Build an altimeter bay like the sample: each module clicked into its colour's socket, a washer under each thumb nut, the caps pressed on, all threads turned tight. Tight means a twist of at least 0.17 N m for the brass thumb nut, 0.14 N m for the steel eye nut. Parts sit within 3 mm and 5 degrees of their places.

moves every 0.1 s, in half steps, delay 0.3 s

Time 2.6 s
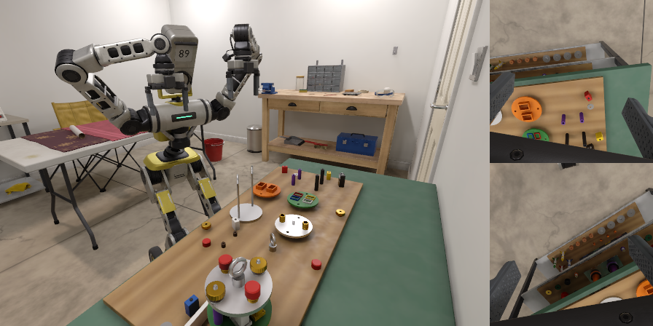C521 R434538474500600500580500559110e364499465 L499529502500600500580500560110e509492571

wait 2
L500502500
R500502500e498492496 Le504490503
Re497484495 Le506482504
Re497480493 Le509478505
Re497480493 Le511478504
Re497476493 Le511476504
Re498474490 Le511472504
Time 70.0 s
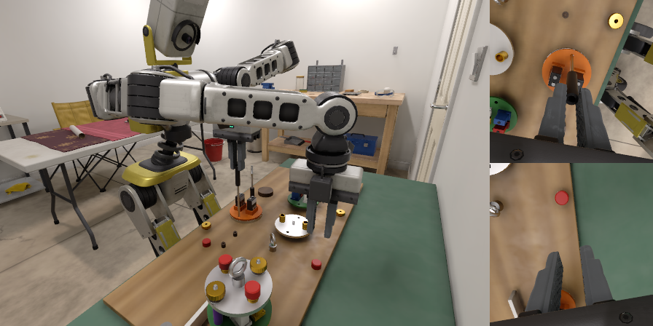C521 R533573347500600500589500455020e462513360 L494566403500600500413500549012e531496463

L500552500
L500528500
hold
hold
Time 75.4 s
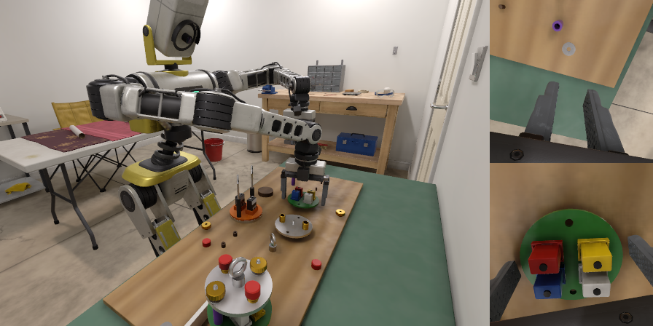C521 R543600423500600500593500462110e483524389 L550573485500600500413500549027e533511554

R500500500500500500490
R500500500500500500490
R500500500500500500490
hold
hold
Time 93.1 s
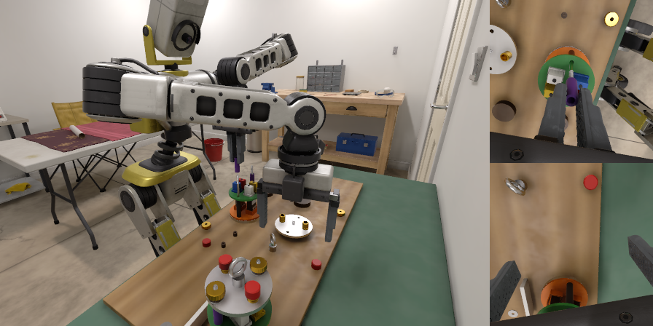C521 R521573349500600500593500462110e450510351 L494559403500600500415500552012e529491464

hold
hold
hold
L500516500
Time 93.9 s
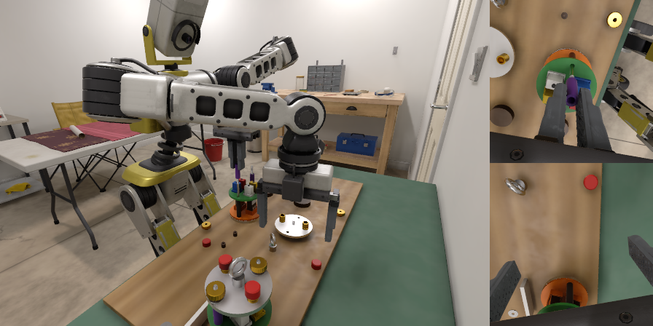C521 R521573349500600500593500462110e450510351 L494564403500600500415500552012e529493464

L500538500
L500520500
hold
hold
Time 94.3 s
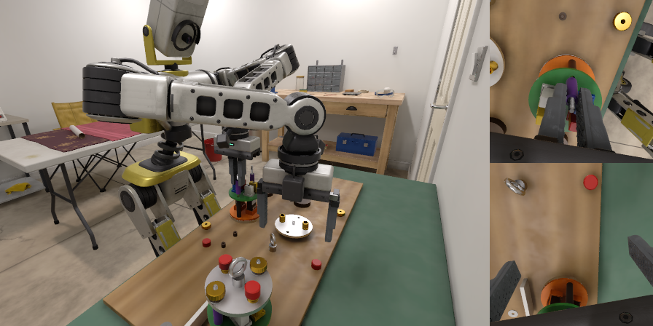C521 R521573349500600500593500462110e450510351 L494576403500600500415500552012e530498462

L500500500
R502502504 L500500500500500500515
R506508522
R510516544
R515524570
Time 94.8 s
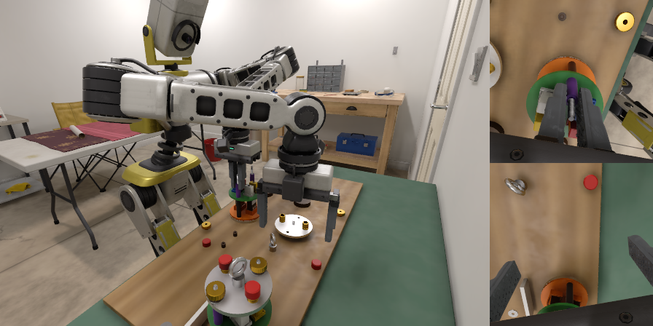C521 R521573349500600500593500462110e450510351 L494577403500600500415500552012e530500461

R519530588
R523534600500502500500
R521536601
R520534599
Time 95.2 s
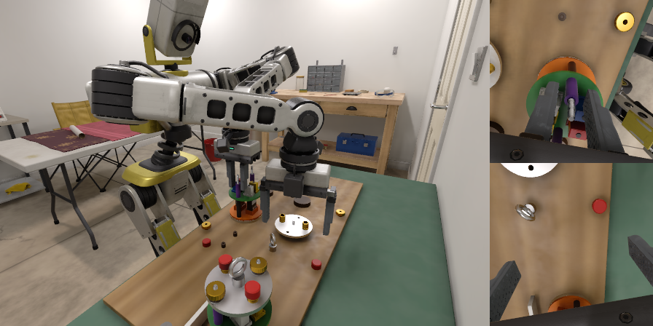C521 R524577360500600500593500462110e452511353 L494577403500600500415500552027e530500461

R519532593
R515532570e533510529
R509528542e523506520
R504516518
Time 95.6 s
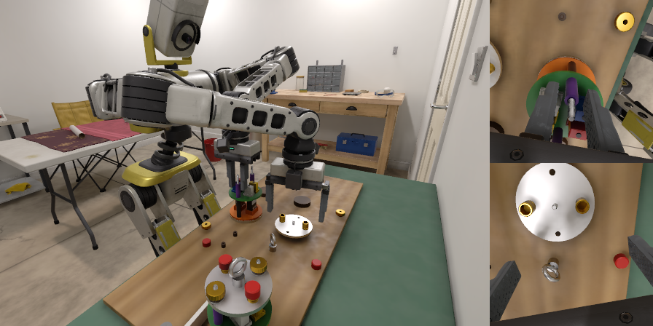C521 R528584381500600500592500461110e460513358 L494577403500600500415500552027e530500461

R501506506
hold
hold
R500522500
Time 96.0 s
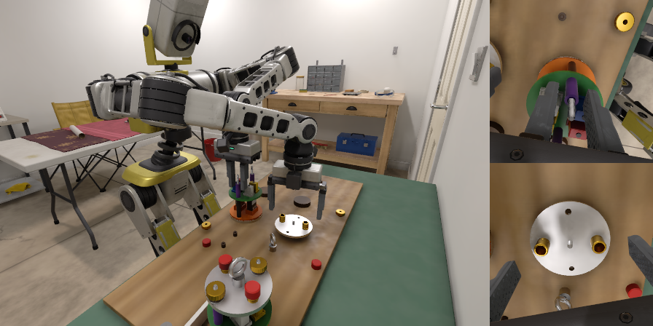C521 R530589389500600500592500461110e466515363 L494577403500600500415500552027e530500461

R498546501500502500500
R497554499
R500544500
R500526500
hold
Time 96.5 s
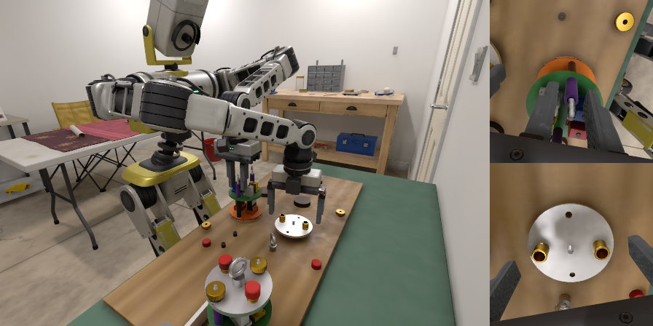C521 R530594389500600500592500461110e466518363 L494577403500600500415500552027e530500461

hold
hold
R500500500500500500460
R500500500500500500460
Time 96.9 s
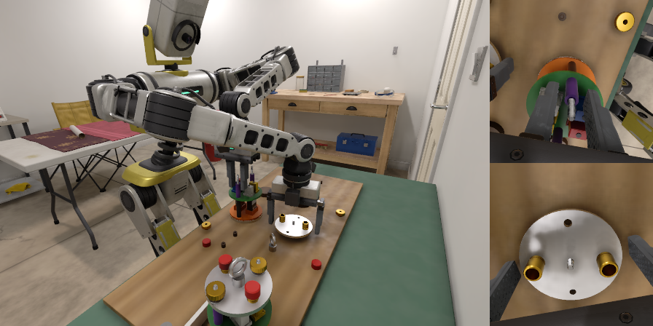C521 R530600389500600500592500461110e467521364 L494577403500600500415500552027e530500461

R500500500500500500460
R500500500500500500490
R500500500500500500490
R500500500500500500490
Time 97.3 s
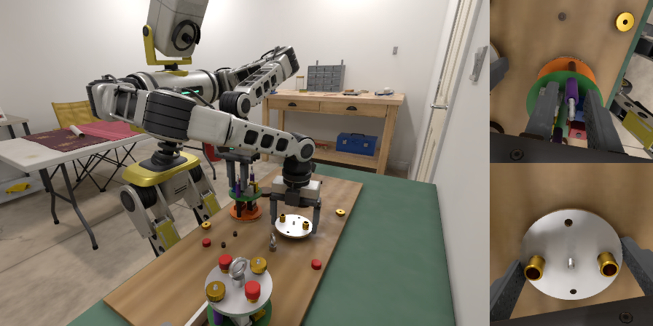C521 R530600389500600500592500461095e467521364 L494577403500600500415500552027e530500461

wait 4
L505480506
L510458517
L522442532
R500496500 L534440548e525458559
R500474500 L548456566
R500446500 L560478580
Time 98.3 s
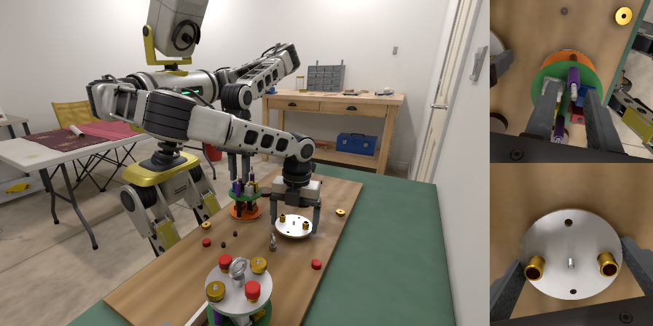C521 R530600389500600500592500461095e467521364 L496572405500600500415500552027e531497463

R501420502 L567508590
R501402502 L570526593500498500500
R496392502 L569536596
R490394507 L569538596e523520606
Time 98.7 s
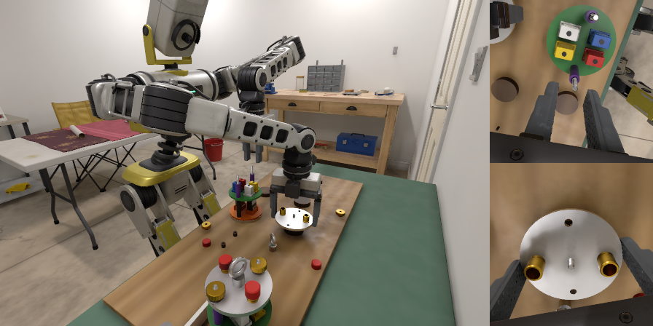C521 R530593389500600500592500461095e466518363 L507564420500600499415500552027e538491479

R468406522 L568538594503498501500e514520606
R445424539500498500500 L568536594
R425458553 L568536594
R414490562e468474484 L569536596
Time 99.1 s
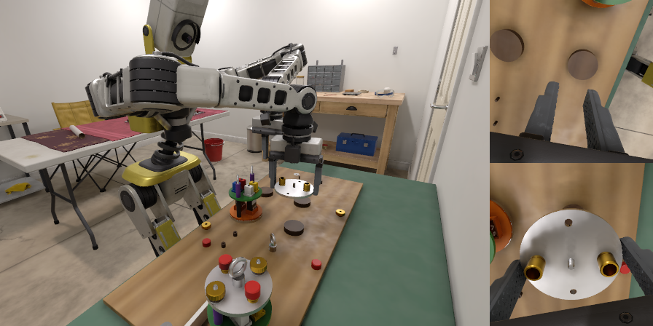C521 R528571390500600500592500461095e463507362 L521572440500600499414500552027e546495502

R409508565 L569536596
R413514563501498502500 L568538594501498497500
R432518548 L563550587
R457520531 L555562576
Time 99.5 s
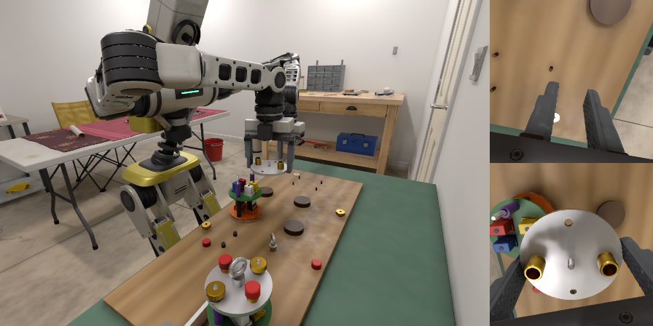C521 R509564404501600500592499462095e455498357 L538580463499600500414499551027e544504532

R480516514 L537562551
R494508505 L518554525500500500500
L506532508
hold
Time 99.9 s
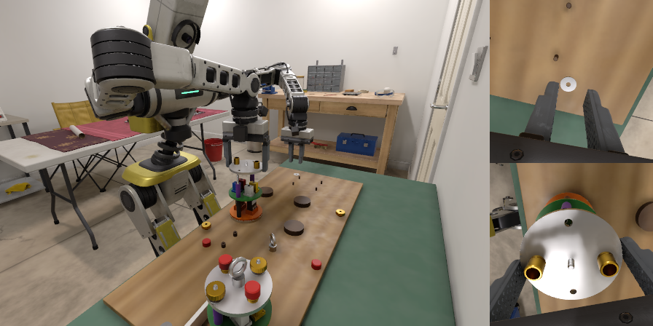C521 R499567411500600500593500462095e453498356 L548591478500600500414500550027e540510544

hold
hold
hold
hold
L501498497
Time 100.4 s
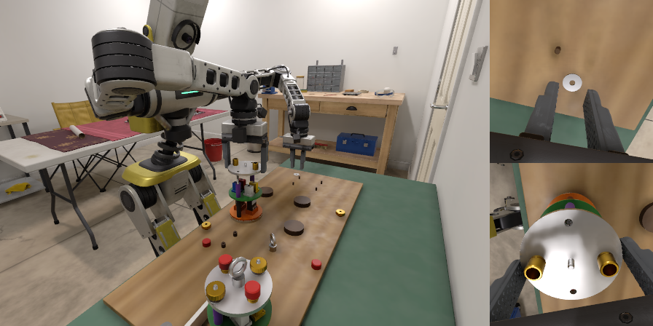C521 R499567411500600500593500462095e454499356 L550596480500600500414500550027e540513546

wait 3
R499500498
R498502496
R499504498
R500506500
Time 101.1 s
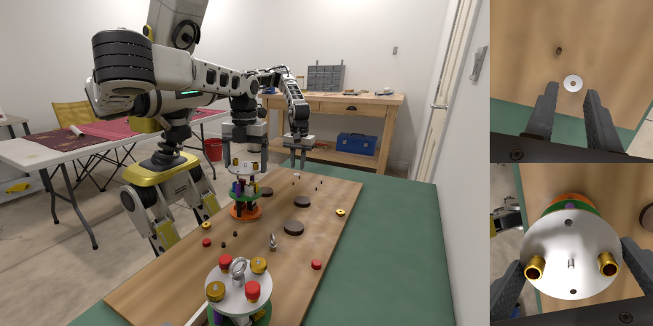C521 R499567411500600500593500462095e454499356 L550596480500600500414500550027e540513546

R500508500
R500506500
hold
hold
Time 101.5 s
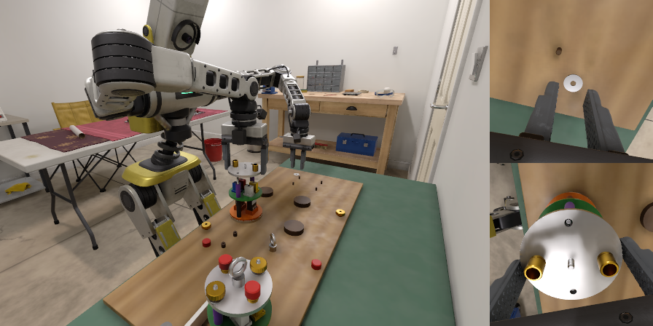C521 R499569411500600500593500462095e454500356 L550596480500600500414500550027e540513546

R500510500 L498516501500500500509e501516502
R498522501 L496532502e503526496
R498526501 L497536504e503522496
R500522500 L500528500
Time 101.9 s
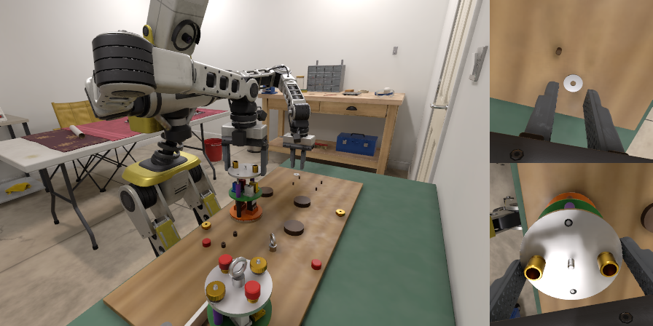C521 R499569411500600500593500462095e454500356 L550596480500600500414500551027e540513546

R500512500 L500516500
hold
hold
hold
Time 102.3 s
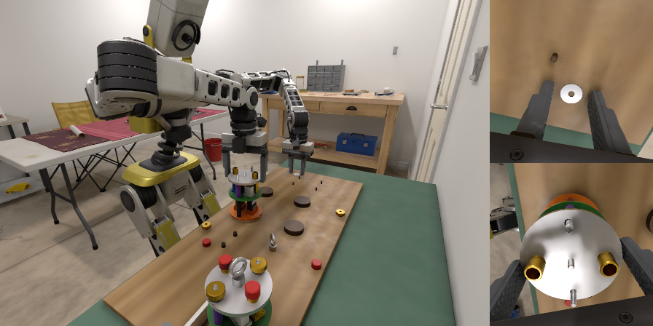C521 R499575411500600500593500462095e455502356 L550603480500600500414500550036e540517545

hold
L500502500
hold
hold
R500500500500500500515 L500502500500500500464
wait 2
L501502502
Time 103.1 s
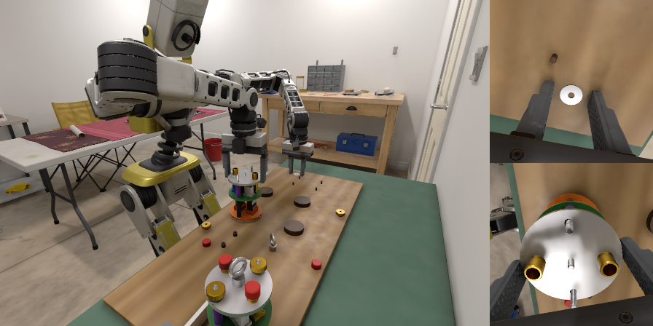C521 R499575411500600500593500462095e455502356 L549603480500600500414500550035e540517545

hold
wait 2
R500474496 L497478499
R496450486500498500500 L494454492
R480460452500490500500 L480438472
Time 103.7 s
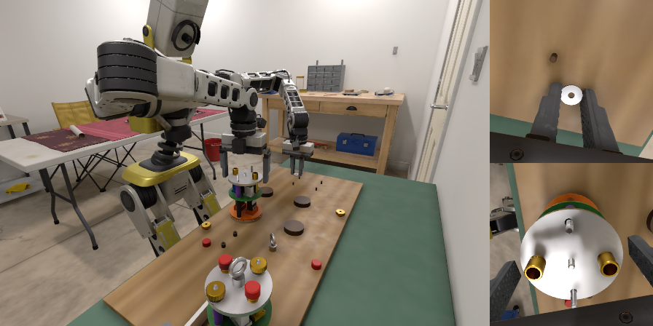C521 R499575411500600500593500462110e455502356 L550603480500600500414500550021e540518545

R465492415500482500500e421500458 L463434449
R459516393500480500500 L450440431
R457528390500478500500 L442450423e530468426
R455536391498478501500 L440456420
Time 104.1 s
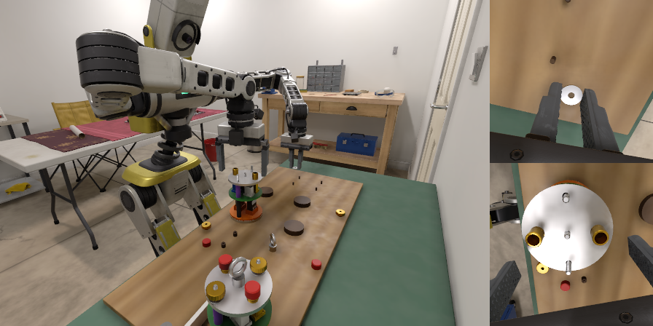C521 R496568404500600500594500467110e449500353 L547594477500600500414500550021e540515545

R455536391498478501500 L439454418
R455536391498478501500 L439454418
R455536391500478500500 L439456418
R455534391500476500500e424520498 L439456418e502466402
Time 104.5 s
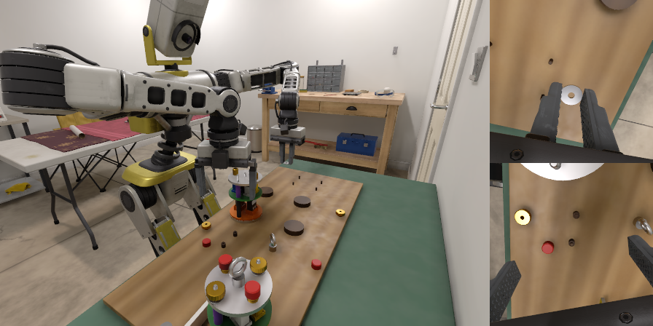C521 R487574380500600500598500482110e428505344 L535583460500600500414500550021e546509531

R457534390498476501500e432516501 L439454418
R457534390498478501500e444514504 L440454420
R455536391500478500500 L440456420
R458532392500478500500 L441456422
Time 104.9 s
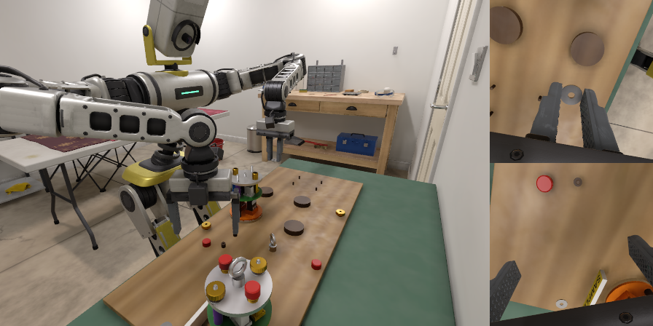C521 R477581357500600500600500499110e410511342 L521573442500600500414500550021e548503510

R459534398498478501500 L445460426
R469532420498482501500 L458476443
R480530448498488501500 L472492460
R491518476 L487500482
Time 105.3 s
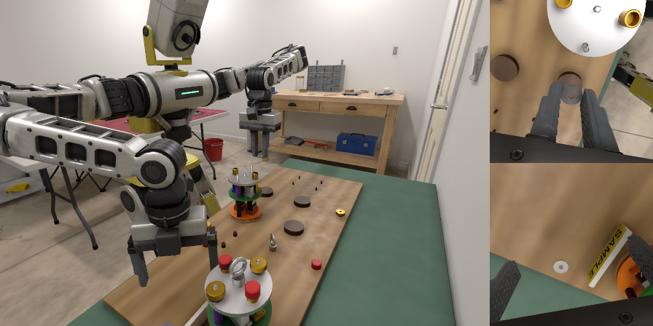C521 R468589334500600501599500515110e399515343 L509563425500600500414500550021e544497490

hold
L500500500
hold
hold
